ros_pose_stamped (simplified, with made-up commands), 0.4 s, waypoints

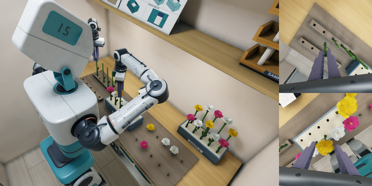R 374 0 244, 0 0 -100, -74 -67 0, 58. L 443 375 260, 1 1 -100, 67 -74 0, 11. Base. Camera -105 -582 945, 55 49 -68, 72 -69 9
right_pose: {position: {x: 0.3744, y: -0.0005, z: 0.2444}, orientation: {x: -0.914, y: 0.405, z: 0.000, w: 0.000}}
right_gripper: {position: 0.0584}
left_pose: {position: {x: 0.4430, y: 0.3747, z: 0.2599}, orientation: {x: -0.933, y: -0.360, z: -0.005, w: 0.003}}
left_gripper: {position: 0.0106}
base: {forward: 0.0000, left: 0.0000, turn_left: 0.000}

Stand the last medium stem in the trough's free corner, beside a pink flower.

right_pose: {position: {x: 0.3863, y: -0.0348, z: 0.2817}, orientation: {x: -0.914, y: 0.405, z: 0.000, w: 0.000}}
left_pose: {position: {x: 0.4302, y: 0.2772, z: 0.2594}, orientation: {x: -0.933, y: -0.360, z: -0.001, w: 0.000}}
left_gripper: {position: 0.0070}
